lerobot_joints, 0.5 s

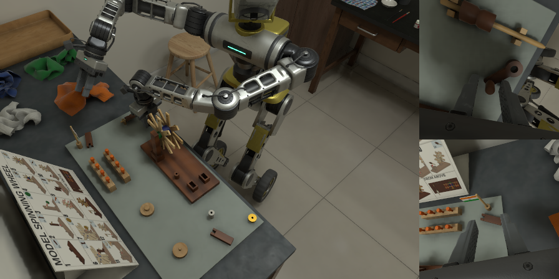R joints 114 71 -102 108 -105 66 50, 532 -340 205, 65 0 -76, -12 -99 -10, 34. L joints 78 -22 -81 54 76 -93 -19, 396 -190 32, -5 -4 -100, -100 7 4, 31. Torso joints 304. Base. Camera 944 473 938, -52 -36 -77, -59 81 2
{"right_j1.pos": 114.3, "right_j2.pos": 70.5, "right_j3.pos": -102.4, "right_j4.pos": 108.0, "right_j5.pos": -104.7, "right_j6.pos": 66.1, "right_j7.pos": 50.2, "right_grip.pos": 31, "left_j1.pos": 78.1, "left_j2.pos": -22.4, "left_j3.pos": -81.3, "left_j4.pos": 53.9, "left_j5.pos": 76.3, "left_j6.pos": -92.5, "left_j7.pos": -18.8, "left_grip.pos": 28, "t1.pos": 304.3, "forward.pos": 0.0, "left.pos": 0.0, "turn_left.pos": 0.0}

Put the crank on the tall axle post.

{"right_j1.pos": 114.3, "right_j2.pos": 70.5, "right_j3.pos": -102.4, "right_j4.pos": 108.0, "right_j5.pos": -104.7, "right_j6.pos": 66.1, "right_j7.pos": 50.2, "right_grip.pos": 31, "left_j1.pos": 78.0, "left_j2.pos": -22.4, "left_j3.pos": -81.4, "left_j4.pos": 53.9, "left_j5.pos": 76.3, "left_j6.pos": -92.5, "left_j7.pos": -18.9, "left_grip.pos": 1, "t1.pos": 304.3, "forward.pos": 0.0, "left.pos": 0.0, "turn_left.pos": 0.0}
